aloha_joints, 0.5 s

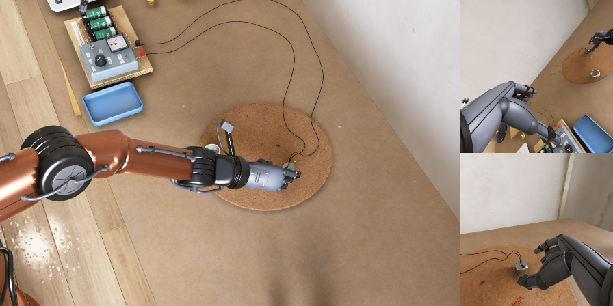R joints -15 87 -26 51 54 -17 21, 774 -67 47, 60 43 -68, 64 -77 8, 33, tips 12 8 105, 13 70 105, 5 36 62, -8 34 55. L joints -15 16 -22 100 -17 27 2, 538 252 323, 0 0 -100, -100 0 0, 81, tips 13 10 103, 18 -89 104, 3 -89 105, -11 -90 102. Torso joints 83. Camera 333 -896 1304, 22 57 -79, 92 -38 -1
[-0.261, 0.277, -0.376, 1.743, -0.298, 0.474, 0.033, 1.00, 0.013, 0.010, 0.103, 0.018, -0.089, 0.104, 0.003, -0.089, 0.105, -0.011, -0.090, 0.102, -0.266, 1.515, -0.461, 0.895, 0.944, -0.301, 0.359, 0.41, 0.012, 0.008, 0.105, 0.013, 0.070, 0.105, 0.005, 0.036, 0.062, -0.008, 0.034, 0.055, 0.083]

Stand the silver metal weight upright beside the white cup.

[-0.260, 0.276, -0.376, 1.743, -0.298, 0.474, 0.033, 1.00, 0.013, 0.010, 0.103, 0.018, -0.089, 0.104, 0.003, -0.089, 0.105, -0.011, -0.090, 0.102, -0.184, 1.716, -0.479, 0.546, 1.185, -0.255, 0.163, 0.33, 0.012, 0.012, 0.105, 0.013, 0.066, 0.105, 0.005, 0.036, 0.062, -0.009, 0.034, 0.055, 0.083]
